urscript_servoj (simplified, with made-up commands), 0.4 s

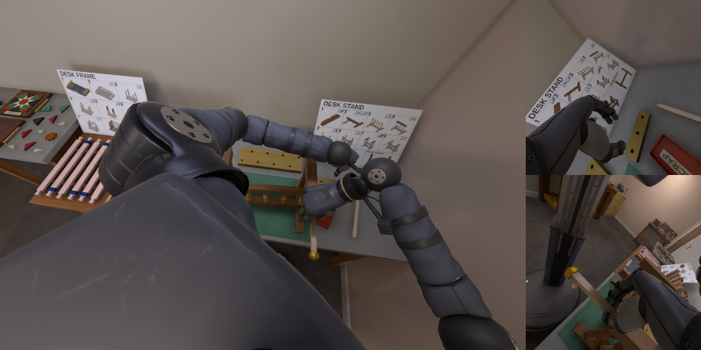R joints 48 4 -71 94 85 -92 -69, 294 100 259, -4 0 -100, -88 47 4, 10, tips 16 26 125, 23 54 125, 7 49 124, -10 43 56, -22 42 51. L joints 38 38 -65 98 15 -66 67, 552 174 165, 2 0 -100, -100 -9 -2, 38, tips 15 -20 124, 23 -73 125, 7 -74 125, -10 -40 66, -22 -39 59. Torso joints 911. Base. Head 54 61. Camera 88 53 801, 28 39 -88, 81 -59 0
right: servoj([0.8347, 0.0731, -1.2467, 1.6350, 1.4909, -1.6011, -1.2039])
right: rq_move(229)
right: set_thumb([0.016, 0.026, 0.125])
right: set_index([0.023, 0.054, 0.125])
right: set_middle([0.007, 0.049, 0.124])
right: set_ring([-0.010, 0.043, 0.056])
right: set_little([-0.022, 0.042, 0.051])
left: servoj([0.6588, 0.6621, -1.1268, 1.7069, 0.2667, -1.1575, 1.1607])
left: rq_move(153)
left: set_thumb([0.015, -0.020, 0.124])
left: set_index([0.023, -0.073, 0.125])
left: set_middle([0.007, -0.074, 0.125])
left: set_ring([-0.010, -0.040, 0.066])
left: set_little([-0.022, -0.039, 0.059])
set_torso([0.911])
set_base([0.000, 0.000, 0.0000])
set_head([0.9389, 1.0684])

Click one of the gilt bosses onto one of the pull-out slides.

right: servoj([0.8380, 0.0646, -1.2463, 1.6174, 1.4890, -1.5990, -1.2130])
right: rq_move(219)
right: set_thumb([0.016, 0.024, 0.125])
right: set_index([0.024, 0.056, 0.125])
right: set_middle([0.007, 0.051, 0.124])
right: set_ring([-0.010, 0.043, 0.055])
left: servoj([0.6590, 0.6622, -1.1266, 1.7061, 0.2678, -1.1565, 1.1601])
left: set_middle([0.006, -0.073, 0.125])
left: set_little([-0.021, -0.039, 0.059])
